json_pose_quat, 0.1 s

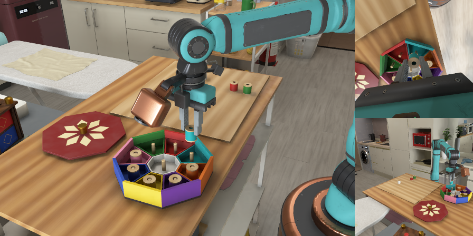R 542 424 112, 0 -1 -100, -96 27 0, 29. Base. Camera 288 1107 579, 34 -79 -52, -92 -38 -2
{"arm": {"position": [0.542, 0.424, 0.112], "rotation": [0.003, 0.603, -0.798, 0.002], "gripper": 0.029}, "base": [0.000, 0.000, 0.000]}

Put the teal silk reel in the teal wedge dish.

{"arm": {"position": [0.536, 0.436, 0.106], "rotation": [0.001, 0.603, -0.798, -0.002], "gripper": 0.019}}
